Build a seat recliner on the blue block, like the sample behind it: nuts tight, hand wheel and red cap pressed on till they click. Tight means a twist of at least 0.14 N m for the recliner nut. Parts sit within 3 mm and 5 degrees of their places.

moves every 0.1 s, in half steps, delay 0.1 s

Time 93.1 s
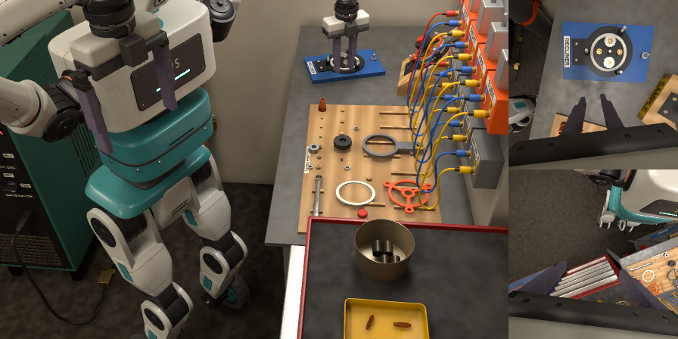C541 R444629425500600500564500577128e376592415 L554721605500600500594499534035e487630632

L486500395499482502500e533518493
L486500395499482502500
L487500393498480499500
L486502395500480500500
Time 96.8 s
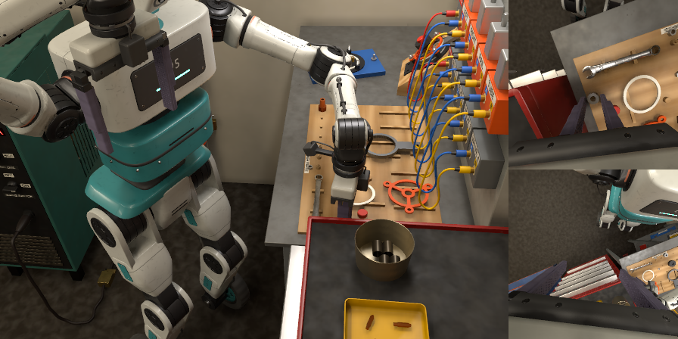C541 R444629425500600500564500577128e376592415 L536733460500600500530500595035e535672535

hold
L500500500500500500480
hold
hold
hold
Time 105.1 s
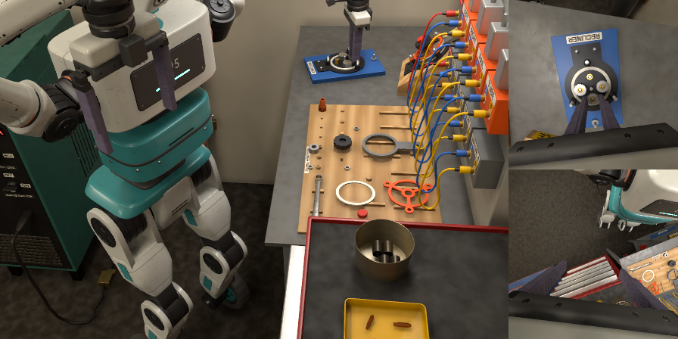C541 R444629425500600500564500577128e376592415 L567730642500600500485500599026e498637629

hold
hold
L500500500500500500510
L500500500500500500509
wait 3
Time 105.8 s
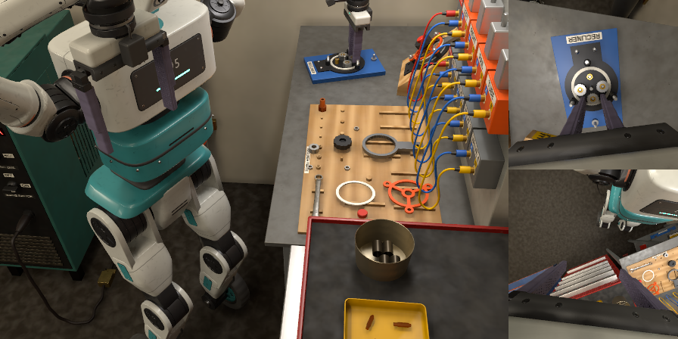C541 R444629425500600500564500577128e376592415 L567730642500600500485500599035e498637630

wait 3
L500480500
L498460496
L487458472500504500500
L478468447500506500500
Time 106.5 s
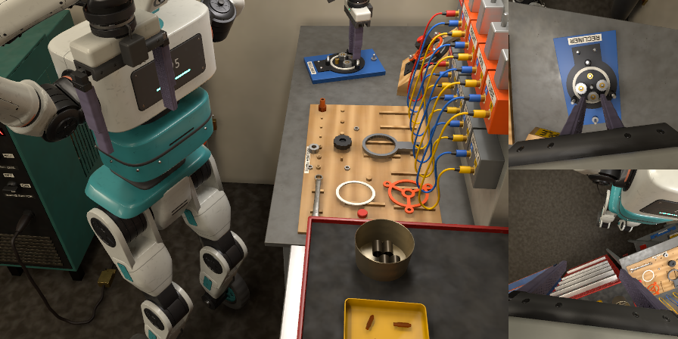C541 R444629425500600500564500577128e376592415 L567726642500600500485500599035e496635630

L469482424500506500500
L461492407499506502500
L458498400499506502500
L459500399497506501500
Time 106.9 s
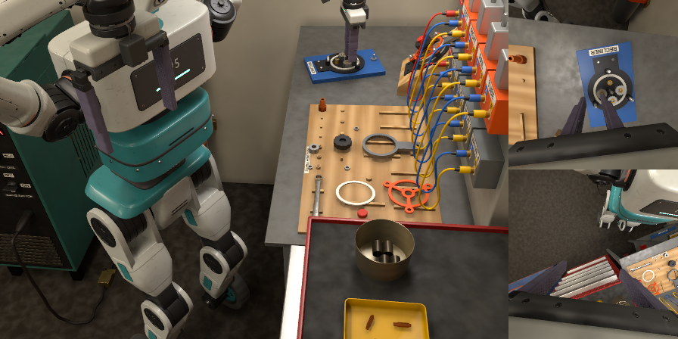C541 R444629425500600500564500577128e376592415 L560721623500600501491499600035e489628631

L458500397497506501500
L458502400499506502500
L459500399499508502500e504504501
L459500399497508501500
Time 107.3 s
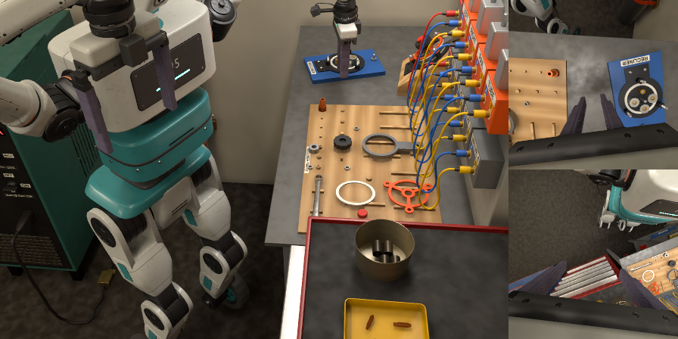C541 R444629425500600500564500577128e376592415 L552721603500600501495499600035e488626631

L458500400497506501500
L458502400499506502500
L458502400499508502500
L459500399499508502500
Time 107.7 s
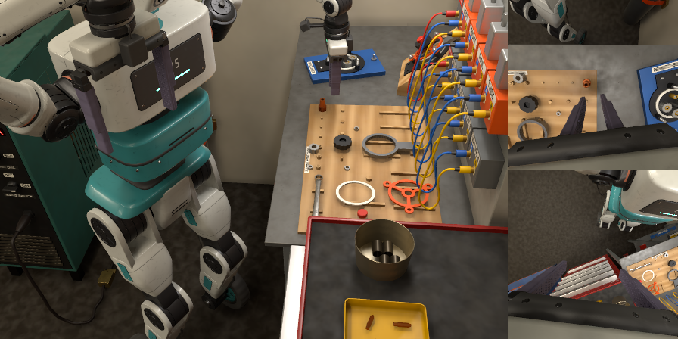C541 R444629425500600500564500577128e376592415 L542721578500600501501499600035e495630629

L459500399500506500500
L458502400498506499500
L458502400497506501500
L458506400499506502500
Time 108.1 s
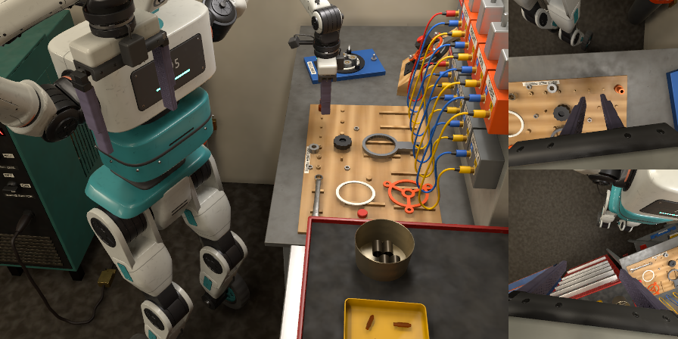C541 R444629425500600500564500577128e376592415 L534721558501600501506499600035e506637625

L461516404499506502500
L466524415500508500500
L474530442500508500500
L487532470499506502500
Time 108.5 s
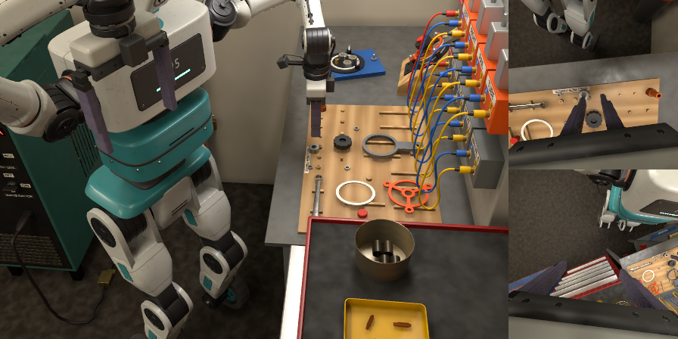C541 R444629425500600500564500577128e376592415 L526724537500600501511499599035e523654612

L496520488
hold
hold
hold
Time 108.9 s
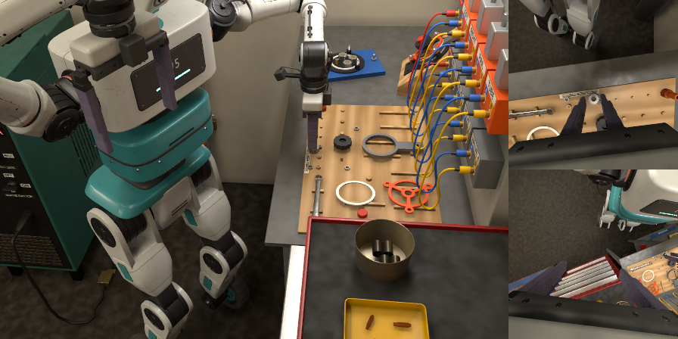C541 R444629425500600500564500577128e376592415 L524729533500600500513500599035e526659607

hold
L500510500
L500520500
L498522499
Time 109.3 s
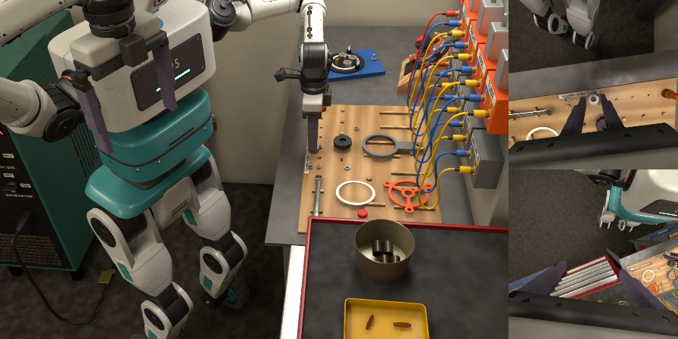C541 R444629425500600500564500577128e376592415 L524731533499600500513500599035e526659608

L500518500
L500512500
hold
L500500500
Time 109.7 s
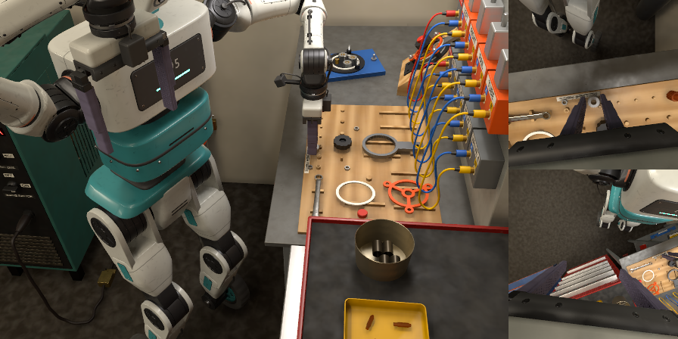C541 R444629425500600500564500577128e376592415 L524734533500600500513500599035e526660607

L500500500500500500480
hold
hold
hold
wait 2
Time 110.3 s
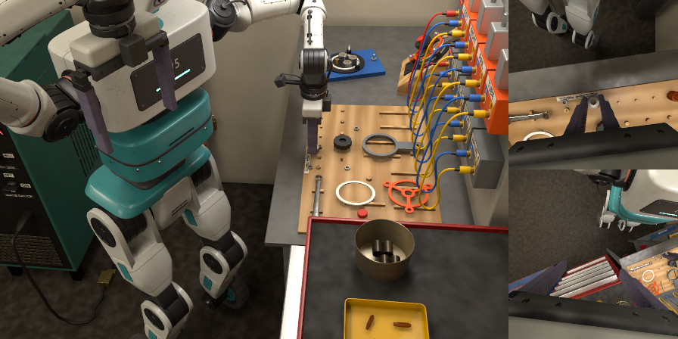C541 R444629425500600500564500577128e376592415 L524734533500600500513500599026e526660607

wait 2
L501474503
L502448508498498499500
L509440533500494500500
L516446559502492501500
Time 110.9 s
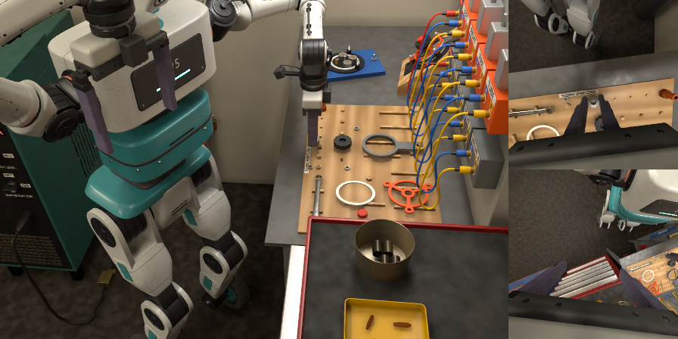C541 R444629424500600500564500577128e376592415 L525725536500600500511500599026e523654611

L522462579500492500500
L526480591500494500500e420422567
L527492597500494500500e412428557
L527498597500492500500e412434545
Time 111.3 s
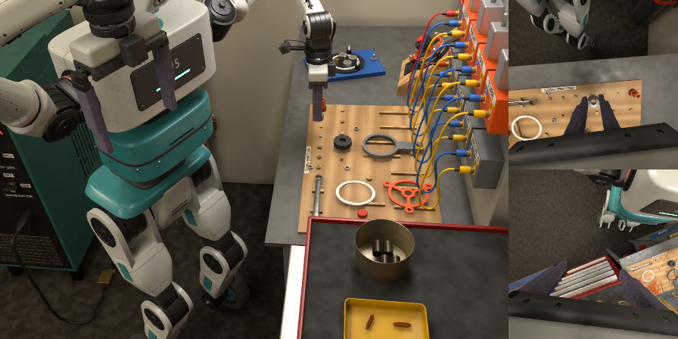C541 R444629425500600500564500577128e376592415 L529719553500600499507501600026e511641622

L526500599503494499500e420444533
L528500598503494499500e428456524
L528500598500494500500e437468516
L527500597500494500500
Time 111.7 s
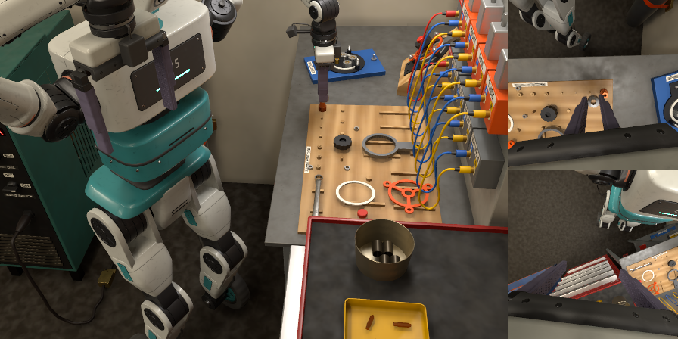C541 R444629425500600500564500577128e376592415 L536719577500600499501501600026e489627631

L527500597503492499500
L527500597503492499500
L527500597501494498500
L528500598501494498500
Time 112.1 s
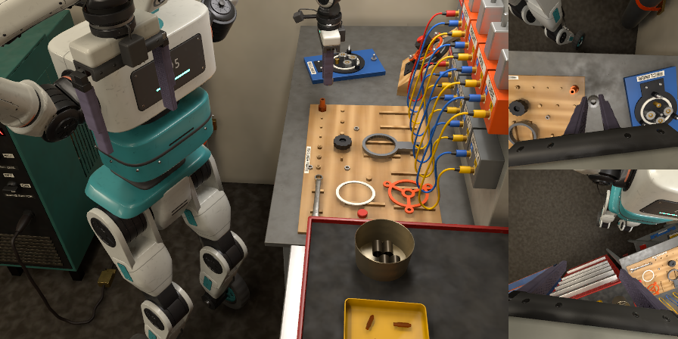C541 R444629425500600500564500577128e376592415 L541719596500600500496500600026e482624632

L528500598502494501500
L527500597502494501500e492510504
L527502597501494498500e496518507
L527504597501494498500e502512504
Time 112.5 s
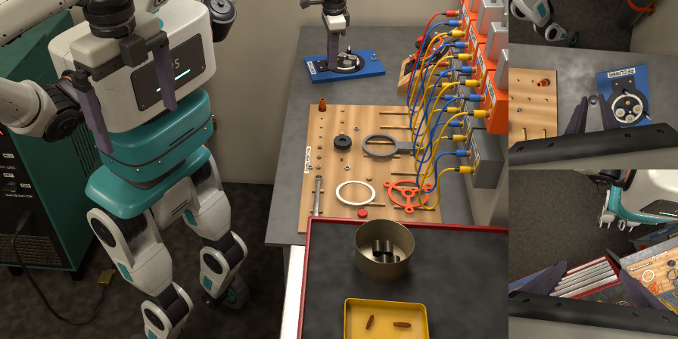C541 R444629425500600500564500577128e376592415 L547720621500600499491501600026e478625633

L526512591503494499500e516514501
L522522582503494499500
L516528556503494499500
L509526530503494499500
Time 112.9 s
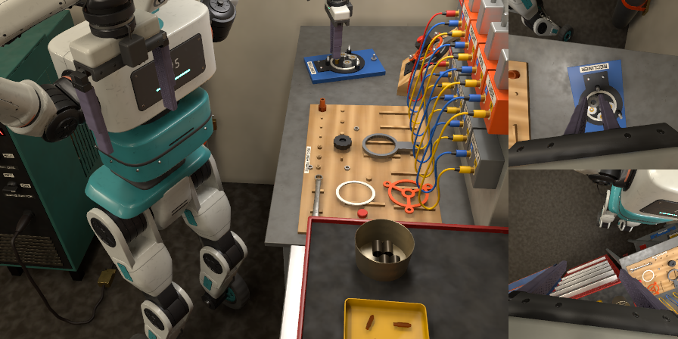C541 R444629425500600500564500577128e376592415 L551723638500600499487501599026e481628634

L503516509
hold
hold
L500500500
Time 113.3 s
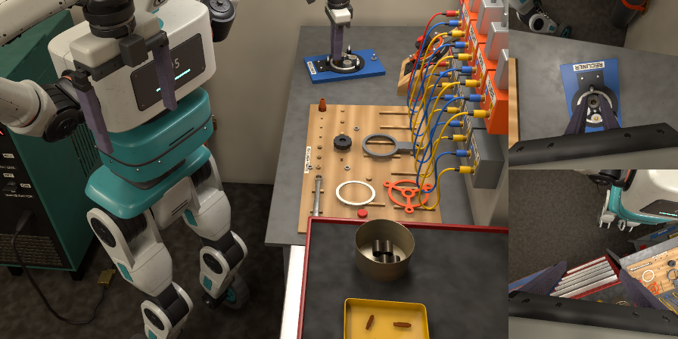C541 R444629425500600500564500577128e376592415 L552726640500600501485499599026e483630633

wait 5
L502500501
L503502499
L501506498
L500506500
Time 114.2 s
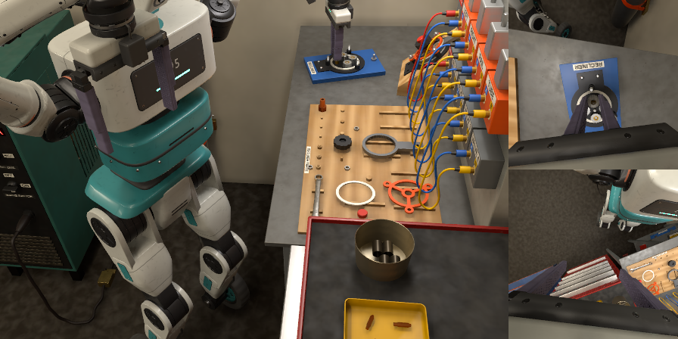C541 R444629425500600500564500577128e376592415 L552726640500600500485500599026e483630633

L500506500
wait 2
L499502502
L501500503
hold
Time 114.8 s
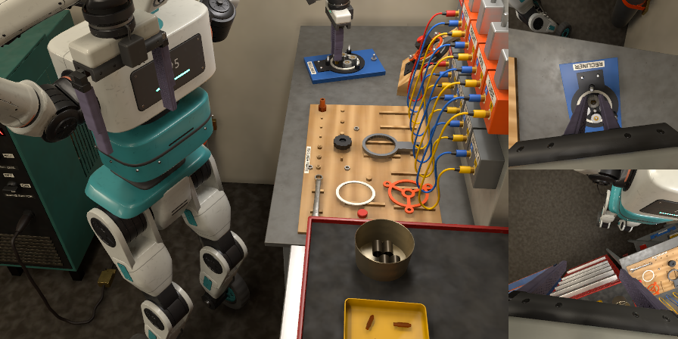C541 R444629424500600500564500577128e376592415 L552727640500600501485499599026e483630633

L500500500
L500502500
L500504500
hold
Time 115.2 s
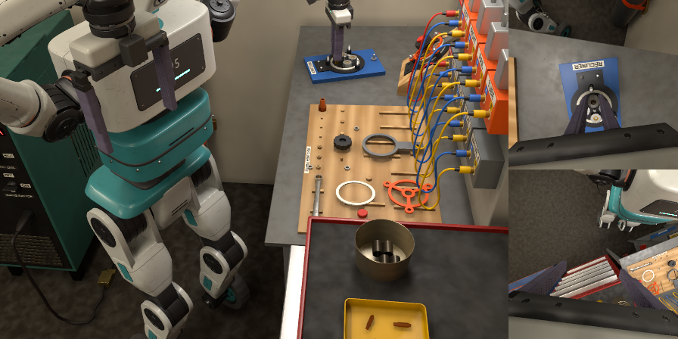C541 R444629425500600500564500577128e376592415 L552727640500600501485499599026e483630633

hold
hold
L500502500
L498506499
L500508500
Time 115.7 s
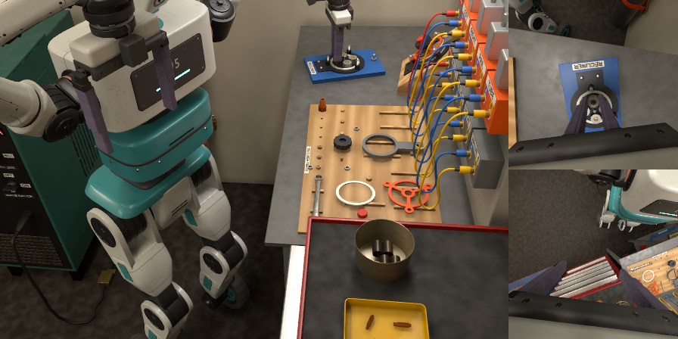C541 R444629425500600500564500577128e376592415 L552728640500600501485499599026e484630633

L500508500
L500508500
L500508500
L500508500
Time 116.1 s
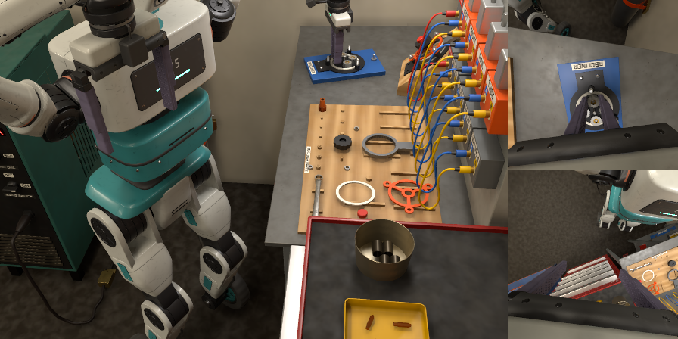C541 R444629425500600500564500577128e376592415 L552730640500600501485500599026e484631633

L500508500
L500506500
hold
hold
L500500500
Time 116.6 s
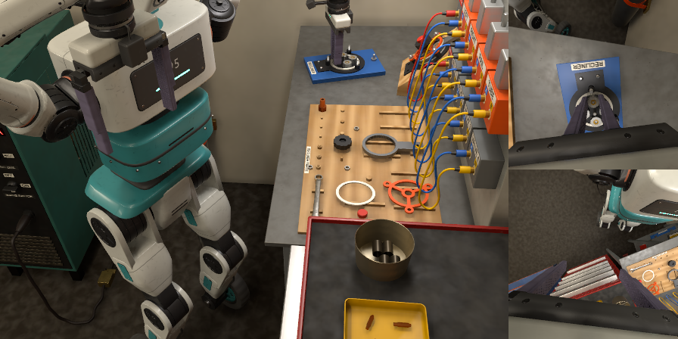C541 R444629424500600500564500577128e376592415 L552731640500600500485500599026e484631633

hold
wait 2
L500502500500500500510
L500502500500500500509
hold
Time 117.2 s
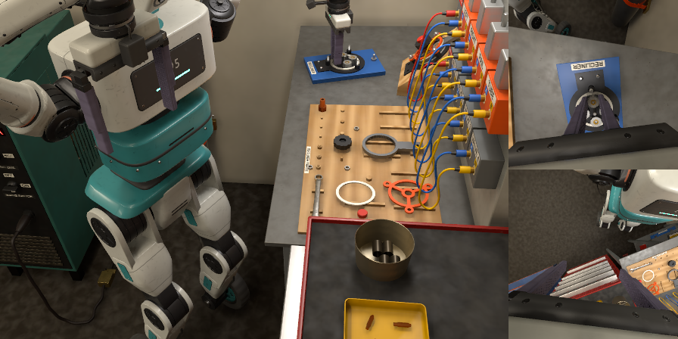C541 R444629425500600500564500577128e376592415 L552731640500600500485500599026e484631633

hold
hold
hold
L500480500
L499462494498500499490
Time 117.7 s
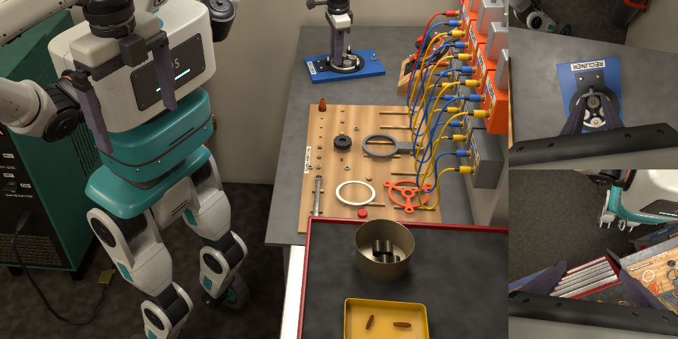C541 R444629425500600500564500577128e376592415 L552730640500600500485500599035e484631633

L491458474
L484466448499502502500
L478478428
L476490414
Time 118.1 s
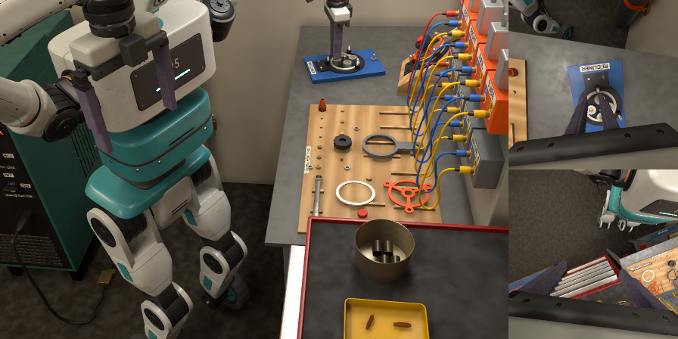C541 R444629425500600500564500577128e376592415 L550722632500600500486500599025e480626633

L473496407500500500500
L473498407
L472500409
L473502407e508500498
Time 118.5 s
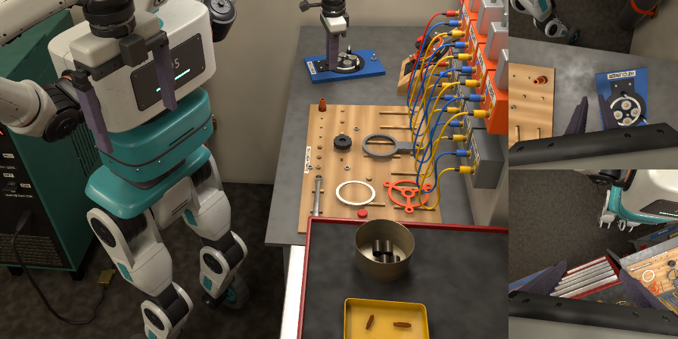C541 R444629425500600500564500577128e376592415 L545721614500600501486499599025e479623632

L473502407497502501500e516506498
L474502409e524506497
L474506413e533512493
L476510421
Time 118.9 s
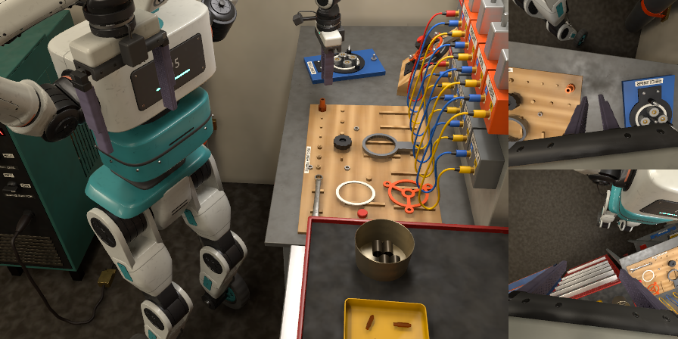C541 R444629425500600500564500577128e376591415 L539721594500600500487500599025e482623632

L483514443
L490516465500502500500
L495510482
hold
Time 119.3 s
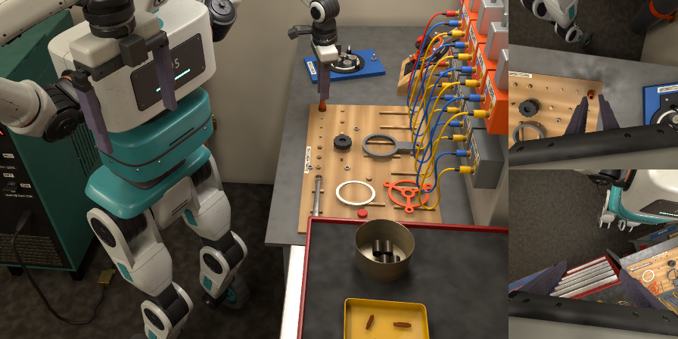C541 R444629425500600500564500577128e376592415 L535724580500600500487500599025e489626631

hold
hold
hold
Le498510503
Le493526510
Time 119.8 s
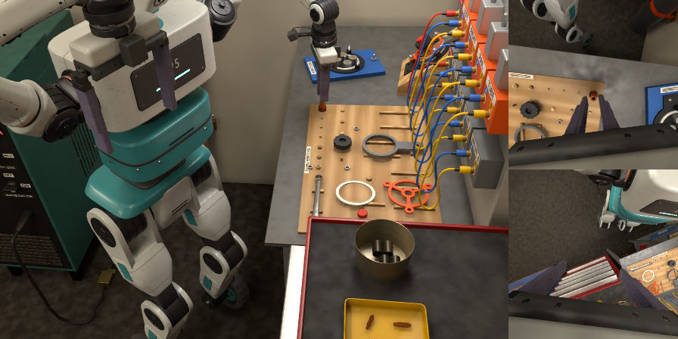C541 R444629425500600500564500577128e376592415 L535725580500600500488500599025e489626631

Le492536512
Le492540512
Le493540510
Le494538508
